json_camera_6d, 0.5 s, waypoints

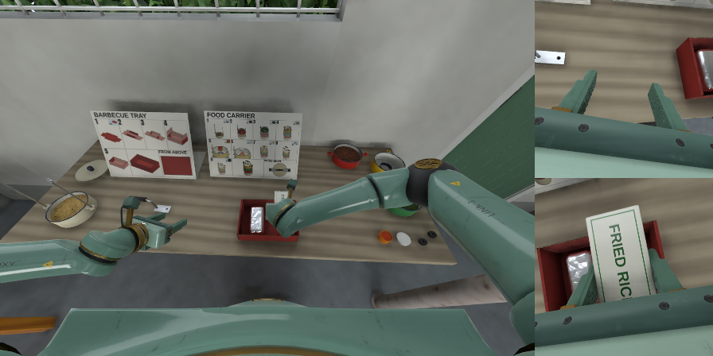R 54 107 635, 3 6 100, 100 1 -3, 58. L -301 132 564, 18 -9 98, 96 22 -16, 68. Base. Head 0 52. Camera 682, 0 -62 -78
{"right": {"position": [0.054, 0.107, 0.635], "rotation": [0.016, -0.998, 0.057, 1.000, 0.015, -0.026], "gripper": 0.058}, "left": {"position": [-0.301, 0.132, 0.564], "rotation": [0.203, -0.971, -0.127, 0.963, 0.221, -0.156], "gripper": 0.068}, "base": [0.000, 0.000, 0.000], "head": [0.001, 0.899]}

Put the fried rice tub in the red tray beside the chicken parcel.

{"right": {"position": [0.048, 0.115, 0.640], "rotation": [0.013, -0.998, 0.058, 1.000, 0.012, -0.013], "gripper": 0.055}, "left": {"position": [-0.300, 0.131, 0.564], "rotation": [0.203, -0.971, -0.127, 0.963, 0.222, -0.156], "gripper": 0.068}, "base": [0.000, 0.000, 0.000], "head": [0.001, 0.899]}
